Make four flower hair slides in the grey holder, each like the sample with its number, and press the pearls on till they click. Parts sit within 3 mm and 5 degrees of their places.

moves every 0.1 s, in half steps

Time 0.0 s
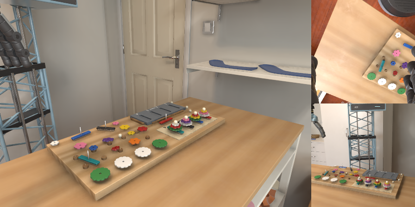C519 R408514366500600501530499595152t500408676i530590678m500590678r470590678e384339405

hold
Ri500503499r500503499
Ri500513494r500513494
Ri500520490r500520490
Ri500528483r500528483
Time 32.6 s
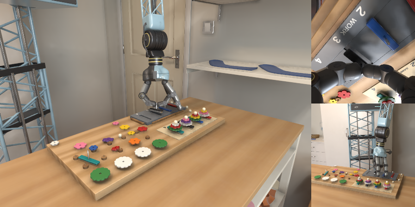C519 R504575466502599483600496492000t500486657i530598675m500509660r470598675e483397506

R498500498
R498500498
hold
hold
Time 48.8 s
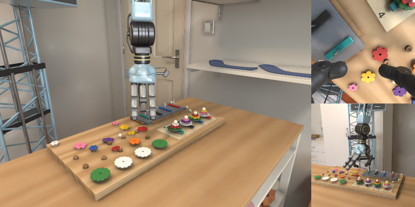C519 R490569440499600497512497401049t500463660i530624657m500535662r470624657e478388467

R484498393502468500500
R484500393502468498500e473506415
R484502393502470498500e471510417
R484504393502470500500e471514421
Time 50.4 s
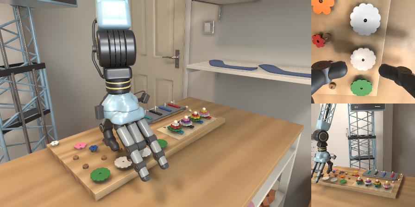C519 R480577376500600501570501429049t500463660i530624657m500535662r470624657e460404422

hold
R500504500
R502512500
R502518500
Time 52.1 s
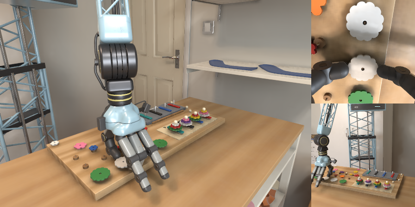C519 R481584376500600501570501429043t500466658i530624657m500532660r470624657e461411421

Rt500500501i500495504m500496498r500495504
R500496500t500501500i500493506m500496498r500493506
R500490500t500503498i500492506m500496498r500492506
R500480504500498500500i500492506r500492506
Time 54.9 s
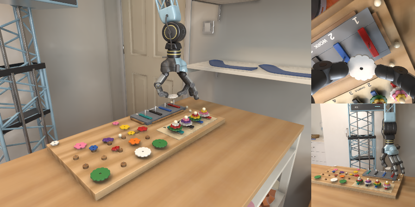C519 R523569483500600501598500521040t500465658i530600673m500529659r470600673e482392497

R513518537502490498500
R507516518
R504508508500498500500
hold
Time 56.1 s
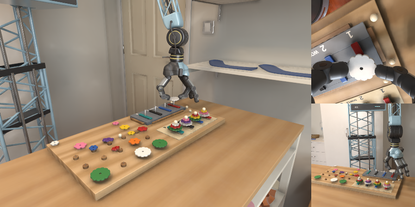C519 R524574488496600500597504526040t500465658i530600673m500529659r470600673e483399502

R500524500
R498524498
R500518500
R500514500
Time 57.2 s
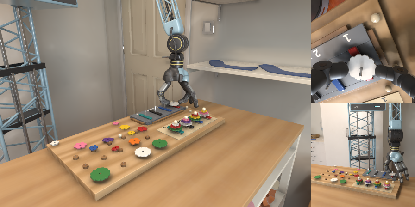C519 R524580488495600500597504526041t500465659i530600673m500529660r470600673e484405502

Rt500499501
Rt500499502m500501500
Rt500499503m500502500
Rt500499502i500506497m500504500r500506497
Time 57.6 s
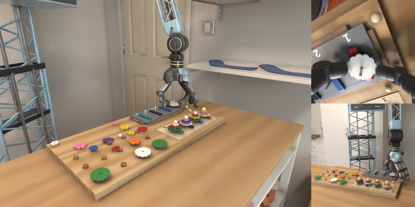C519 R524580488495600500597504526043t500464661i530600673m500530660r470600673e484405502

Rt500499500i500513492m500505502r500513492
Rt500499499i500515490r500515490
Rt500500498i500514491r500514491
R500496500t500500498i500510493r500510493
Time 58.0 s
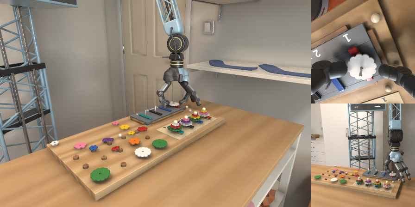C519 R524580488496600500597504526048t500463661i530616664m500535661r470616664e484405502

R500486500i500508494r500508494
R498474498i500505496r500505496
R494460490
R489456474500504500500i500501499r500501499
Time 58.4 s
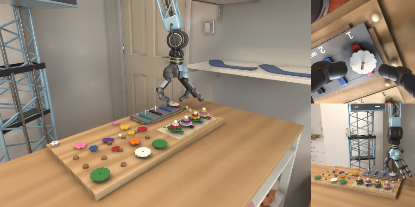C519 R524575487496600500597504526048t500463659i530624657m500535662r470624657e483399502

R476464447500508500500
R465476425500510500500
R459484410500510500500i500502498r500502498e495478430
R458488404500510500500e493482426
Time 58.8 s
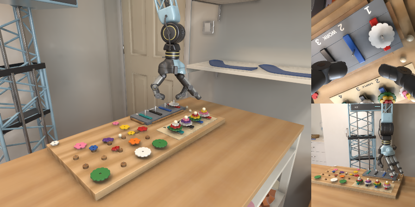C519 R517569473496600500598504519048t500463659i530622659m500535662r470622659e482392490

R454492402500512500500i500503497e489484418
R454496400500512500500r500503497e487490413
R456496400500512500500e483490413
R454498400500512500500e481494413
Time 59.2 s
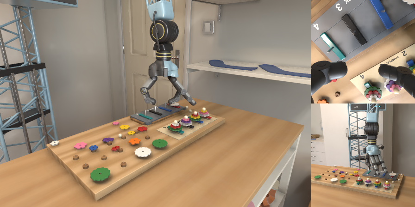C519 R508568451497600500599503511048t500463659i530622659m500535662r470622659e479389472

R456500402500512500500e479496417
R454500402500512500500e475496417
R454502402500512500500r500504496e473500419
R454504402500512498500e471502421
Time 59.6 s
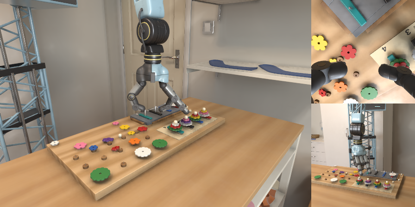C519 R498568430497600501600503501048t500463659i530622659m500535662r470622659e473388453

R456504402500512498500e469506421
R456504402500512500500e465506421
R456504402500512500500i500504496e463506425
R454506402500512500500
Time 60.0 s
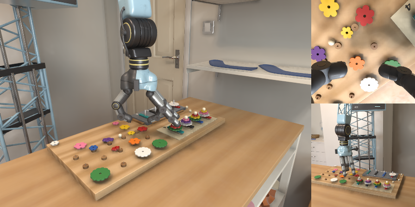C519 R488569409498600501600502492048t500463659i530622659m500535662r470622659e466390436

R456508402500512500500
R456508402498512498500
R456510402498512498500
R454512404500512500500
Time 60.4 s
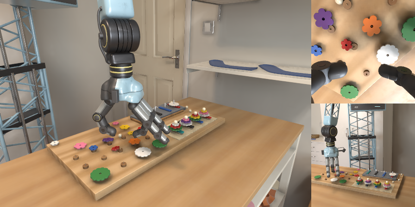C519 R478571388499600501599501483048t500463659i530622659m500535662r470622659e457393421

R455514406500510500500
R459514410498510498500
R465516425498510498500
R472516441500508500500
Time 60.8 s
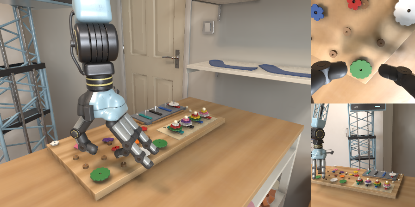C519 R470574369499600501597501476048t500463659i530622659m500535662r470622659e448399409

R483516463500504500500
R491514482498502500500
R496508492
hold
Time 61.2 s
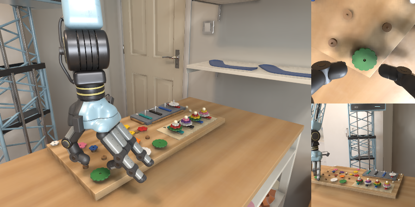C519 R467577363499600501596501473048t500463659i530622659m500535662r470622659e446403406

hold
R502504500
R504512500500500498500
R504520502
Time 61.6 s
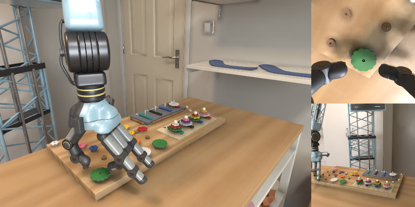C519 R468578363500600501596500474048t500463659i530622659m500535662r470622659e446404406

R502524502
R502522502
R502518500e504516502
R500514500e504514502
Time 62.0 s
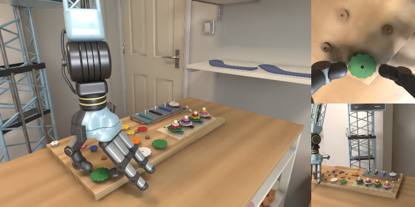C519 R468583363500600501596500473048t500463659i530622659m500535662r470622659e447408405

R498510500e502510500
hold
R500500500
hold
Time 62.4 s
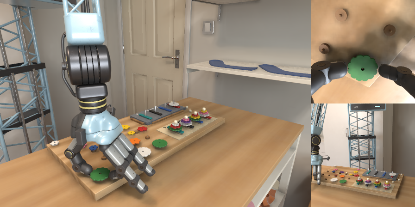C519 R468584363500600501596500473048t500463659i530622659m500535662r470622659e447410405

hold
Rt500503499i500502498m500497499r500503498
Rt500504499m500496499
Rt500504499
Rt500499500m500499499
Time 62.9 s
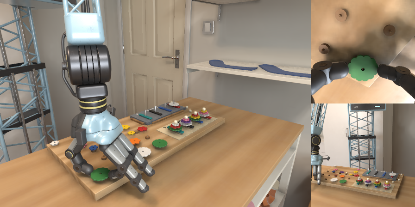C519 R468584363500600501596500473044t500465658i530621660m500533661r470624657e447410405

Rt500499500m500496498r500499501
Rt500501500i500499501m500494498r500493506
R500496500i500495504
R500488500t500502499i500494505r500492506
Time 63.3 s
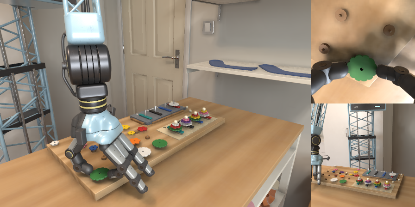C519 R468584363500600501596500473041t500465658i530619662m500530660r470619661e447409405

R500480504t500502498i500494505r500492506
R504470508t500503498i500495504r500492506
R509468520500502500500r500492505
R515470539502506500500r500492505
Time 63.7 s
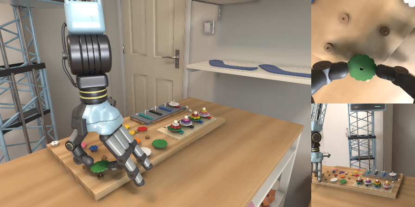C519 R469578365500600501596500473041t500465658i530613667m500530660r470610668e448403407

R522472555502508500500i500498501r500493504
R527474567500508500500t500505499m500495499r500493504
R531478577500510500500
R535480587500512502500i500497502
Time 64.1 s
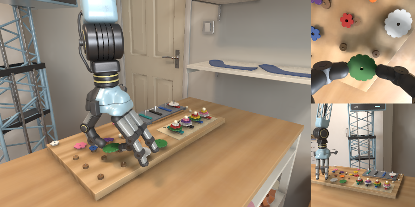C519 R474573379501600501594500466041t500465658i530610668m500530660r470602673e453396415

R537482591500512502500i500495503r500498501
R539486594500512500500
R539488592500512500500
R537488591502512500500t500504498i500497501
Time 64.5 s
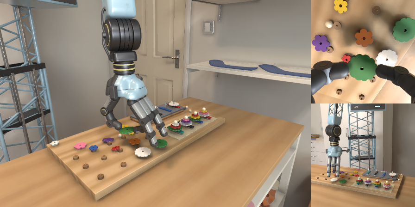C519 R482569399500600500591500458041t500466658i530606671m500530660r470600674e462390429

R539490594502512500500
R539490594500512500500i500497502e539488578
R538494596500510500500i500497502e539490584
R539494594500510500500
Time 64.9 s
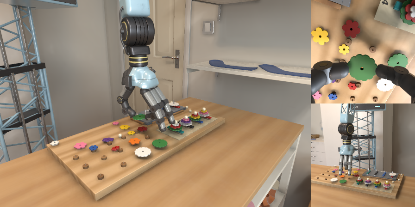C519 R491567419500600501586500450041t500466658i530602673m500530660r470600674e470387445

R537496593502512500500
R539496594502512500500
R539498594500512500500
R539498594500512500500
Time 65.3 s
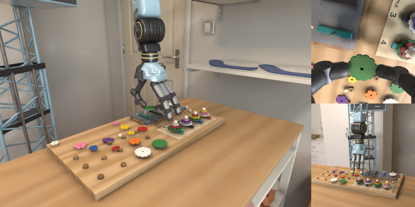C519 R499567440500600501581500442041t500466658i530601674m500530660r470600674e476387462

R539500594500512500500
R539502594500512500500
R537504591500512500500
R537508589500510500500
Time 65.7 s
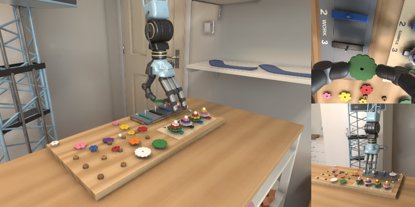C519 R507567460500600501576501435041t500466658i530601674m500530660r470600674e480388482

R531512581500510500500
R525514567500508500500
R520514549500506498500
R513516531500504498500e503516530
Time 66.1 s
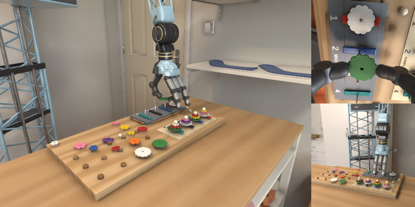C519 R513570475500600501571501430041t500466658i530601674m500530660r470600674e482392497

R505514514
hold
hold
hold
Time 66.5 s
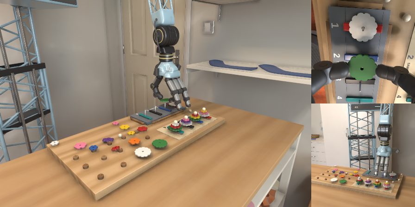C519 R514572477500600501571500429041t500466658i530601674m500530660r470600674e482394499

hold
R500508500504500504500
R498516500508500508500
R496522500506500506500
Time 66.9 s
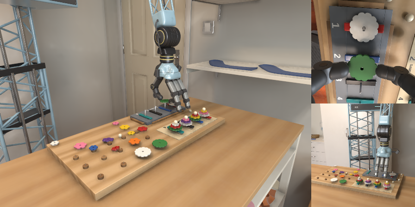C519 R514573477497600504571504429041t500466658i530601674m500530660r470600674e483396499

R498524500
R498522500
R500522500
R500518500
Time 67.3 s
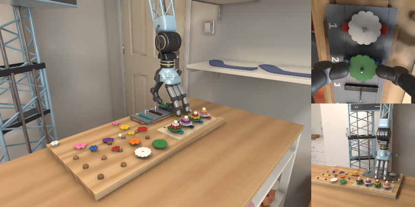C519 R513578477496600504571506429041t500466658i530601674m500530660r470600674e484401498

R500514500
hold
hold
hold
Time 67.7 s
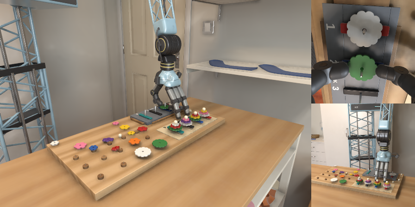C519 R513580477497600504571506429041t500466658i530601674m500530660r470600674e484403498

Rt500502499m500497500
Rt500500501m500499500
Rt500499500m500501500
hold
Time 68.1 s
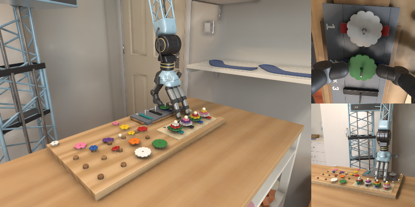C519 R513580477497600504571505429042t500465659i530601674m500530661r470600674e484402497

Rt500498499m500501499
Rm500502500
Rt500496501m500504501
Ri500507496r500507496
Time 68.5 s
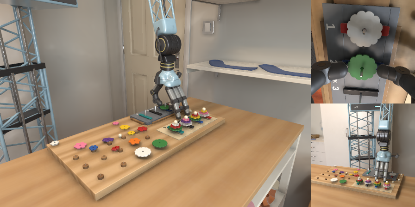C519 R513580477497600504571506429046t500463658i530601674m500533660r470600674e484402497

Rt500499501i500515490m500503501r500515491
Ri500516490r500516490
R500494500i500512492r500512492
R500486500
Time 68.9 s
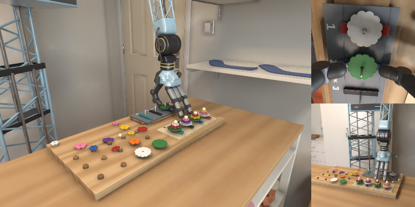C519 R513580477497600504571505429050t500462659i530617663m500535661r470616664e484402498

R500474498i500504497r500505496
R498462494i500504496r500505496
R495458478500496502500i500504496r500505496
R490462454500492502500i500505496r500504497
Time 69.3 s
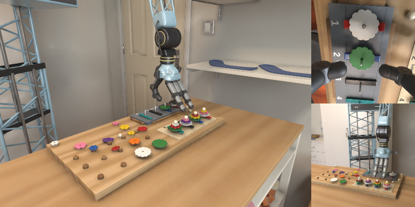C519 R513573475496600504571505430050t500462659i530619662m500535661r470623659e483395497

R483472431500488500500i500503497
R479482413500486498500i500503497r500501499
R478488405500484500500i500505496r500502498e493490426
R478492403500484500500e491494426
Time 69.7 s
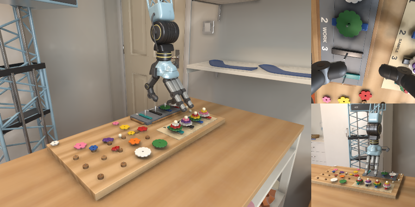C519 R509568457497600504578505438050t500462659i530619662m500535661r470623659e481391483

R478496403498484500500e489498426
R476500401498484498500i500504496e487500423
R478502403498484498500i500503497e485504423
R478502405500484500500i500503497e481504421
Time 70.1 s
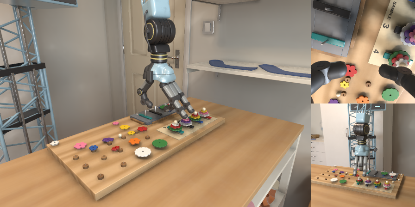C519 R504568436498600502585503448050t500462659i530622660m500535661r470623659e478391466

R478504405500484500500i500504496e481510425
R478506403498484498500
R476510403498484498500
R476512403498484498500i500503497
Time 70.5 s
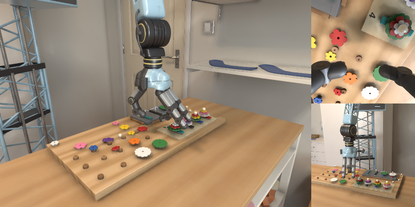C519 R499569416498600502591502459050t500462659i530622660m500535661r470623659e473393449

R478514405500486498500
R479516409500486498500
R481518419498486498500
R484520435498490498500i500503497
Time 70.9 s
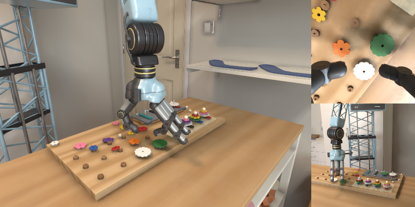C519 R495573396499600501595501470050t500462659i530621660m500535661r470623659e467398434

R490518454500492500500
R493520472500496500500
R497514486i500503497
R498506496
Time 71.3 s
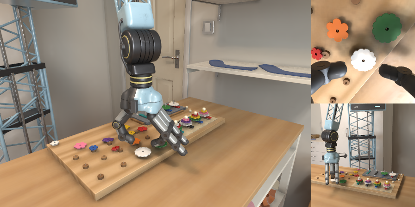C519 R493577389499600501596501473050t500462659i530620661m500535661r470623659e465403428

Ri500503497
Ri500503497
Ri500503497
R500504500i500507494
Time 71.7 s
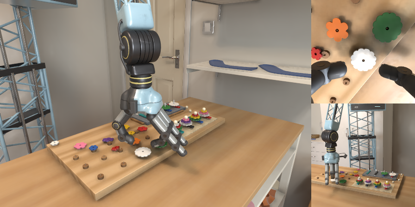C519 R493577389499600501596501473050t500462659i530617663m500535661r470623659e465403428

R502508500
R502516500i500508493
R502522500i500503497
R500522500500498498500
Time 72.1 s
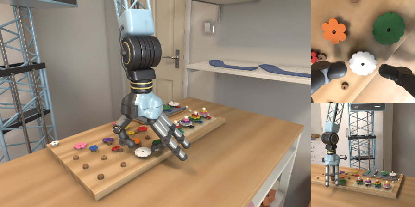C519 R493581389499600501596501473050t500462659i530625657m500535661r470623659e465407428

R500520500
R500516500
R500512500
R500506500
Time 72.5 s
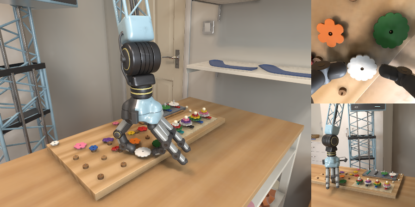C519 R493584389500600501597500474050t500462659i530625657m500535661r470623659e465410427

hold
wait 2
Rt500502499m500498499r500502498
Rt500505499m500495499
Rt500505499
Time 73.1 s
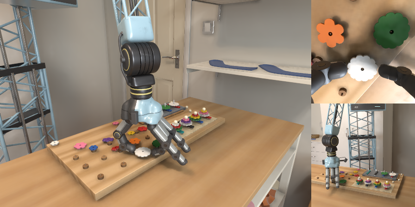C519 R493584389500600501597500474046t500464659i530625657m500534661r470622659e465410427

Rm500496499
Rt500498500m500498499
Rt500499500i500496504m500495498r500500499
R500498500t500501500i500493506m500494498r500496503
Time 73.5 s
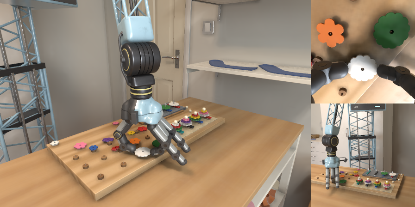C519 R493584389500600501597500474044t500464659i530624657m500531660r470621660e465410427

R500492500t500502499i500493506r500494505e506494510
R500484502t500503498i500492506m500497499r500495503e508490512
R500474506i500492506m500496499r500497502e504474512
R502466512i500492506e502464512
